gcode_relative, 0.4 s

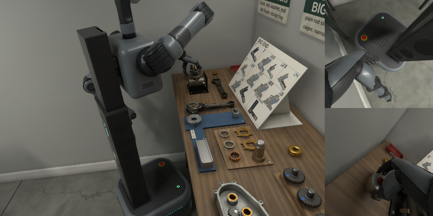R 451 125 897, 0 0 -100, 95 -33 0, 54, tips 16 11 123, 27 81 125, 6 81 124, -13 42 57. L -62 238 469, -75 -5 -66, -62 42 67, 96, tips 17 13 122, 29 -106 123, 6 -107 125, -18 -107 121. Base. Camera -265 -980 1501, 34 77 -54, 88 -46 -12

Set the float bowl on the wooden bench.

T1 G91 G1 X0.3 Y-0.3 Z14.8 A0.0 B0.0 C0.0 S57.6
T1 M100 (thumb) -0.1 -1.5 0.0
T1 M100 (index) 0.0 1.4 0.0
T1 M100 (middle) 0.0 1.3 0.0
